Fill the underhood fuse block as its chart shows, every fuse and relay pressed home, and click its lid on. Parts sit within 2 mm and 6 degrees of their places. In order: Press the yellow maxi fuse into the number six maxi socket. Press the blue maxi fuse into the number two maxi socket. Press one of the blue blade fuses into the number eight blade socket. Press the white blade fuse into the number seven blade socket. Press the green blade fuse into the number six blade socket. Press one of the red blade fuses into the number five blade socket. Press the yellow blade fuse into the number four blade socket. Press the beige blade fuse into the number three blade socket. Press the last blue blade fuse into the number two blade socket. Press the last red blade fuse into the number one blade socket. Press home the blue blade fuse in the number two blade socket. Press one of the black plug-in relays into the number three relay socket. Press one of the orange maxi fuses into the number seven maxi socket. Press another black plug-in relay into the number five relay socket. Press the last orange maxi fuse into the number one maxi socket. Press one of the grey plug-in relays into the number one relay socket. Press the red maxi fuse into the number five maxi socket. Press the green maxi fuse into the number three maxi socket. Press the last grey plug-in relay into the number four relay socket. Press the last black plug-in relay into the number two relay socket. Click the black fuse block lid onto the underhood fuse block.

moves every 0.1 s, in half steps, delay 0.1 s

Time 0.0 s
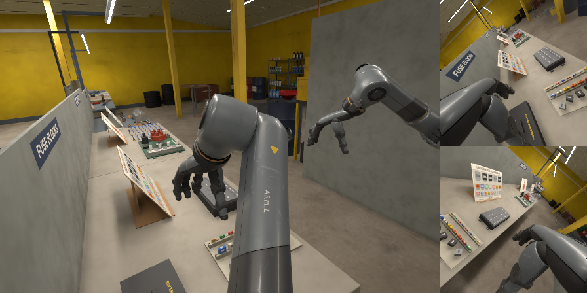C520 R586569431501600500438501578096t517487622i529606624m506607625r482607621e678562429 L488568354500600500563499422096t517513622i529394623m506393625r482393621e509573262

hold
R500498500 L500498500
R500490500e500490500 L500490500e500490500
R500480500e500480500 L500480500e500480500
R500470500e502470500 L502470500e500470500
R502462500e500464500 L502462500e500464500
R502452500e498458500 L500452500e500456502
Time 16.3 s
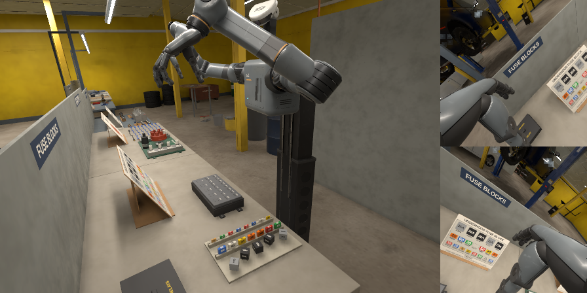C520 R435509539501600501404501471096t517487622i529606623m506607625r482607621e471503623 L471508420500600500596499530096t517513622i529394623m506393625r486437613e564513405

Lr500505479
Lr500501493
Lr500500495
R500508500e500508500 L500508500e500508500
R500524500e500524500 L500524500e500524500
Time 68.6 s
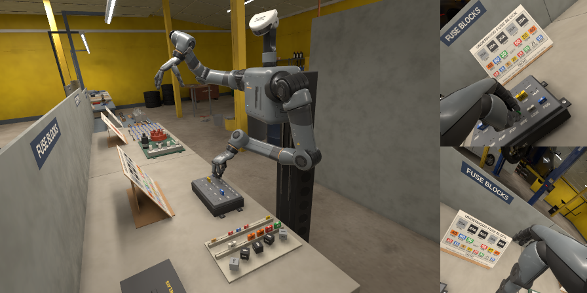C520 R435519539501600501404501471096t517487622i529606623m506607625r482607621e471512623 L490633513491600495588510546000t516460623i524445625m506446625r486458556e583594468

hold
hold
L498502498
L496506498500502500500
L498508500
L500510500
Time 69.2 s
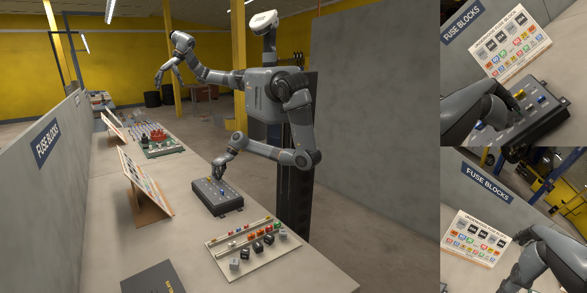C520 R435519539501600501404501471096t517487622i529606623m506607625r482607621e471512623 L489635513491600495588510546000t516460623i524445625m506446625r486458556e583594468

L500510500
L500514500
L500516500
L502520500
L502522500t510456471m500525483r500499500
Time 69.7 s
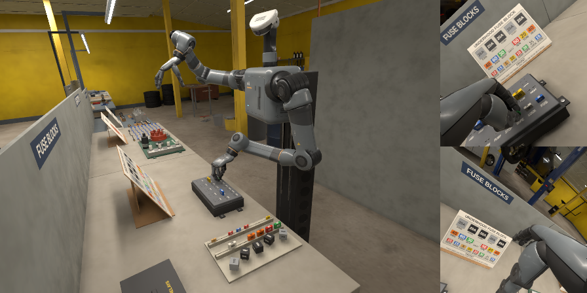C520 R436519539500600501404501471096t517487622i529606623m506607625r482607621e471512623 L489636513491599495588510545000t516460623i524445625m506446625r486458556e583594467

L502524500
L500526500
L500526500
L498500500500500500500
L498500500500500498500
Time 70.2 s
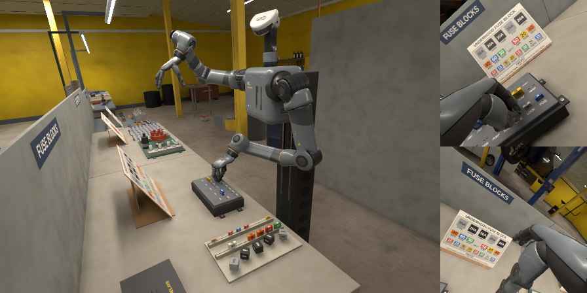C520 R436519539500600501404501471096t517487622i529606623m506607625r482607621e471512623 L489637513490599496588511546000t516460623i524445625m506446625r486457556e583594467

L498502500
Lt509456470m500524484
hold
hold
L500500500t507461476i498522489m500521487
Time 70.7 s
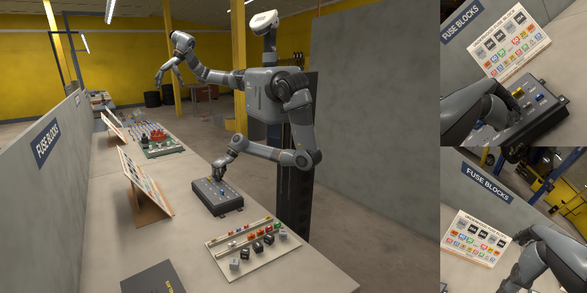C520 R436519539501600501404501471096t517487622i529606623m506607625r482607621e471512623 L489637513491599496588510545000t516460623i524445625m506446625r486457556e584594468

Lt503482493i499510496m500509495
L500498500t500501500i500499500m500501500
Lt500501500m500499500
L500490500t500501500i500498500m500499500
L500482500t500501499i500498499m500498499
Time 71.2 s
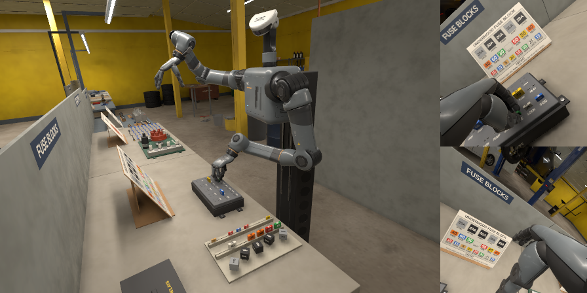C520 R435519539501600501404501471096t517487622i529606623m506607625r482607621e471512623 L489637513491599496588510545002t516463623i524444625m506444626r486457556e584594468

L502472496500498500500t500503499i500496499m500495499
L503468488500494500500t500505500i500495500m500494500r500501504
L504468465500482500500m500496500r500501505
L509474439500470500500t501503501r500501505
L512482412500458500500r500501505e520494502
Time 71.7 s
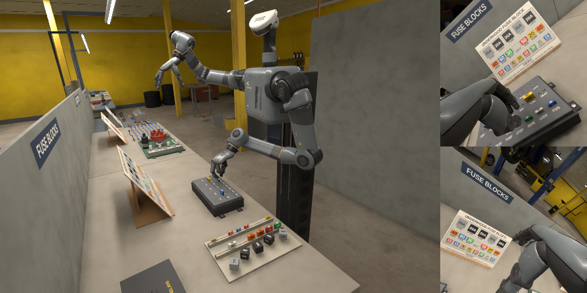C520 R435519539501600501404501471096t517487622i529606623m506607625r482607621e471512623 L490629508491600495584510554012t516467623i525438625m506438625r487458560e585594469

L514492394500450498500r500501505e520494502
L513496386500446500500r500501504e519494506
L513500386498444500500r500501503e515496510
L515500384498444500500e506500513
L515500384498444498500e498502514
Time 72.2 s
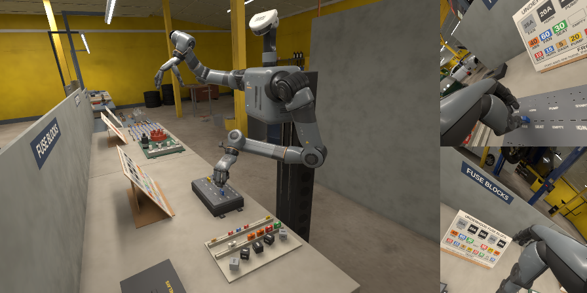C520 R435519539501600501404501471096t517487622i529606623m506607625r482607621e471512623 L494627479495600492550510586013t517468623i525438625m506438625r487459566e591592470

L513500384500444498500e489504513
L513502384500444500500e481506512
L513500384498444500500e473510509
L513500384498444500500e462512506
L513506384498444500500e454510501
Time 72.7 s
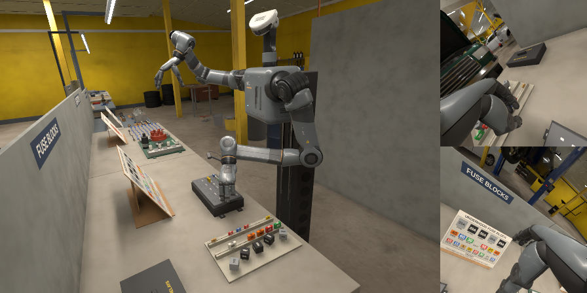C520 R435519539501600501404501471096t517487622i529606623m506607625r482607621e471512623 L498627447500600491501509600013t517468623i525438625m506438625r487460567e588593473

L513514388500446498500e449510496
L510530410500452498500e451508496
L507544437500460500500e457506497
L504550465498472500500
L501544488498482500500
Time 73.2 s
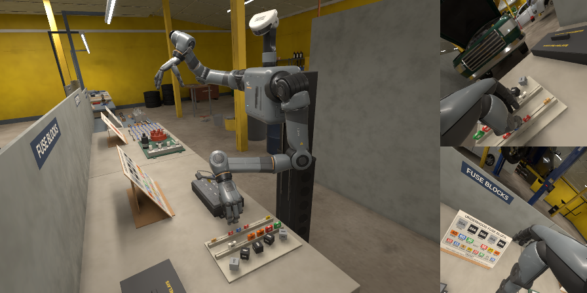C520 R435519539501600501404501471096t517487622i529606623m506607625r482607621e471512623 L501635424504600492459509591013t517468623i525438625m506438625r487460567e576596472

L500526500
hold
hold
hold
L500512496t500501500i500499500m500498500
